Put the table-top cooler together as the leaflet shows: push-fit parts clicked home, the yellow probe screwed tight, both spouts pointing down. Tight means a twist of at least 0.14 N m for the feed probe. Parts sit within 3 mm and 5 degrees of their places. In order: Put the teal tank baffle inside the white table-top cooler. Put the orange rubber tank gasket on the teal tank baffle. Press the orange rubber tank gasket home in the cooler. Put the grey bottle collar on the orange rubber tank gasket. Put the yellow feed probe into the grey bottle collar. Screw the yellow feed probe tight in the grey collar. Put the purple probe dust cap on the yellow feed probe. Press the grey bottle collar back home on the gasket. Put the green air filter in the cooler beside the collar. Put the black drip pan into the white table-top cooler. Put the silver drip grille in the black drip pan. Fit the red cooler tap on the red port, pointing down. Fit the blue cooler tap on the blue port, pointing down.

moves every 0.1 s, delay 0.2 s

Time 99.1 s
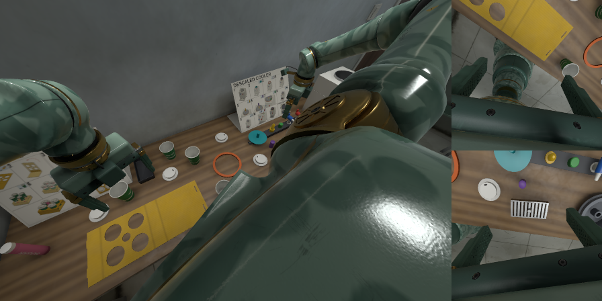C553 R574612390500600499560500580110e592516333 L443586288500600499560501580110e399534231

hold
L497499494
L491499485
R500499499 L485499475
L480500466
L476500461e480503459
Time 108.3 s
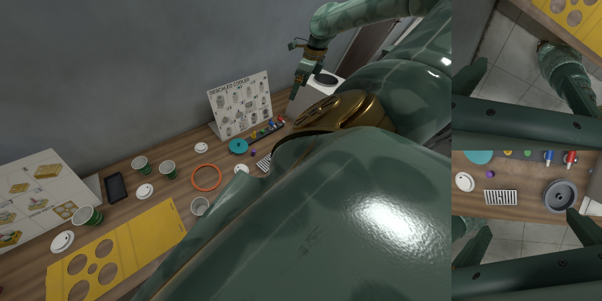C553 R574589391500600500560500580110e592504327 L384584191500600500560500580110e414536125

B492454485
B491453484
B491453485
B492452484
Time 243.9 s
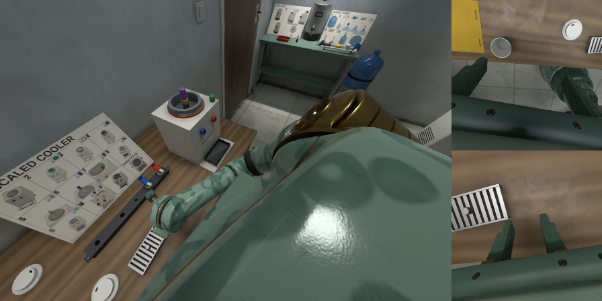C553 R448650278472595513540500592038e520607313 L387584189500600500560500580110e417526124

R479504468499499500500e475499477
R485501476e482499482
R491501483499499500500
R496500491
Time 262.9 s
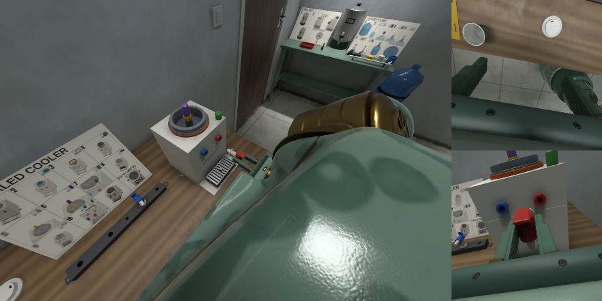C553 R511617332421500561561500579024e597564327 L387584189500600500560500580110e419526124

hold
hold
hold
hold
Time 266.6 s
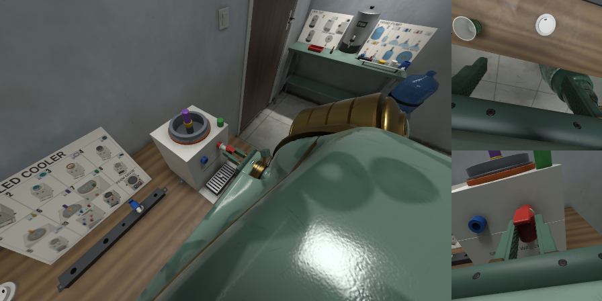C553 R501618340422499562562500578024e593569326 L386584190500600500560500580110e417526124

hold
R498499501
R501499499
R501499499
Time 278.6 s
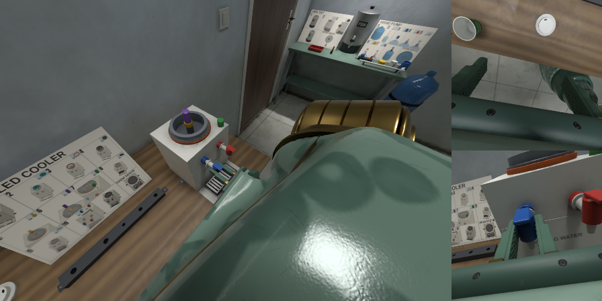C553 R490618321422500562562500578024e587583321 L387584189500600500560500580110e417526124

hold
hold
R500499499
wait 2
R500500500500500501500
hold
R497499503e496501504
R493499506
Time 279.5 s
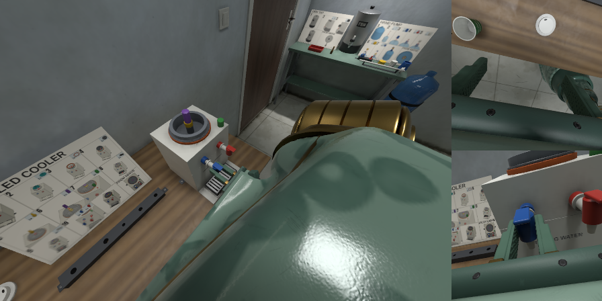C553 R490618320422499562562500578024e587584321 L387584189500600500560500580110e417526124

R491500507
R492500506
hold
R495499504
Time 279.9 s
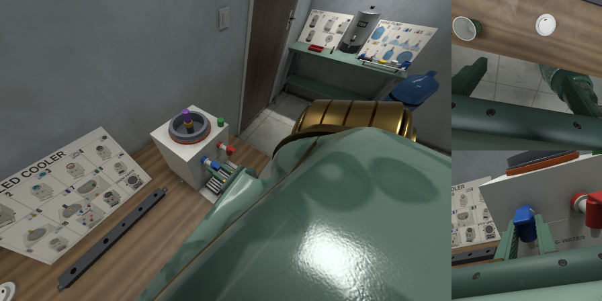C553 R488618322422499562562500578024e585584323 L387584189500600500560500580110e417526124

hold
hold
R498499501
R501499499
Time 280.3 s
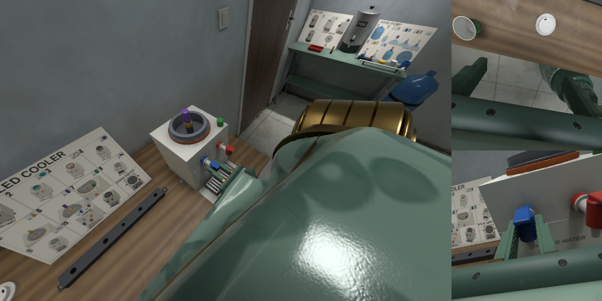C553 R487618323422499562562500578024e584584323 L387584189500600500560500580110e417526124

R501499499
R501499499
hold
hold
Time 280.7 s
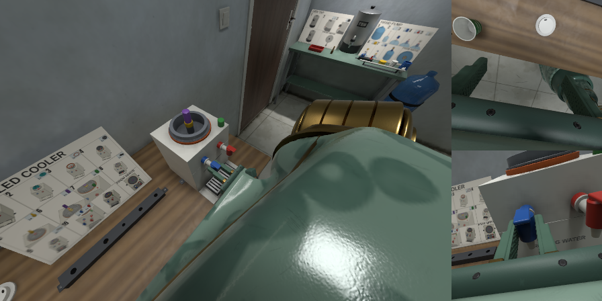C553 R488618322422499562562500578024e585584322 L387584189500600500560500580110e417526124

hold
R500500500500500500522
hold
R500500500
hold
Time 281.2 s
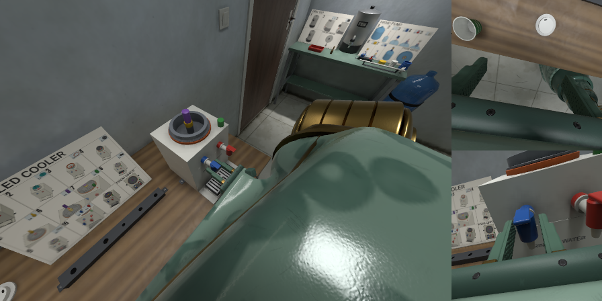C553 R488618322422499562562500578046e585584323 L387584189500600500560500580110e417526124

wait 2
R509500493
R518500485
R524500480
R526500479
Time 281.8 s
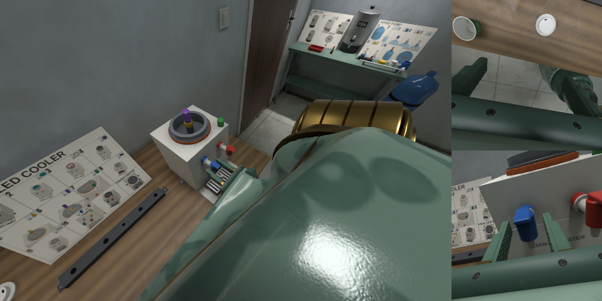C553 R490618320422499562562500578046e587583321 L387584189500600500560500580110e417526124

R522500483
R515500488
R508500494
hold
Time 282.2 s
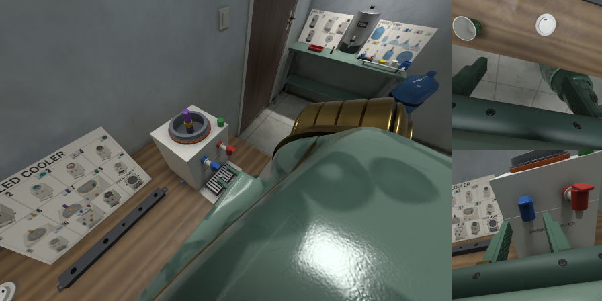C553 R500618312422500562562500578046e591581318 L387584189500600500560500580110e417526124

hold
hold
hold
hold
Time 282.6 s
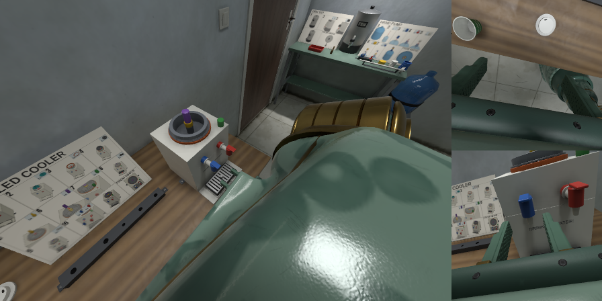C553 R501618311422499562562500578046e592581318 L387584189500600500560500580110e417526124

hold
hold
hold
hold
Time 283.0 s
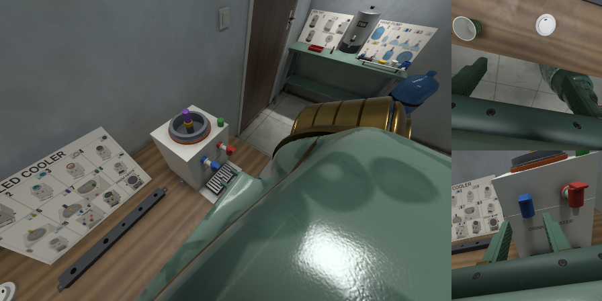C553 R501618311422499562562500578046e592581318 L387584189500600500560500580110e417526124

hold
hold
hold
hold
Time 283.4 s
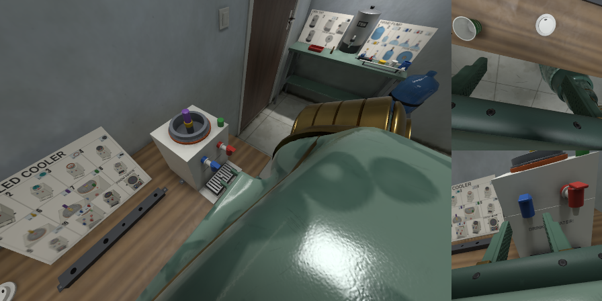C553 R501618311422499562562500578046e592581318 L387584189500600500560500580110e417526124

done
